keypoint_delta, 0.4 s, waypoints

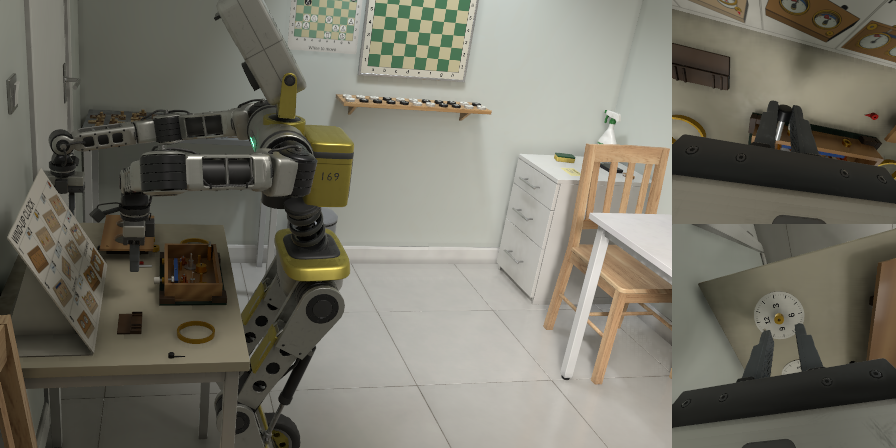R -682 799 1885, 0 100 -1, 98 0 21, 28. L -399 767 1550, 0 100 0, -22 0 98, 16. Base. Camera 854, 4 37 93, 99 -11 0

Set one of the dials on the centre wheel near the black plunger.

R494518505498501500498501500 L490497595502500486495501517 B500500500
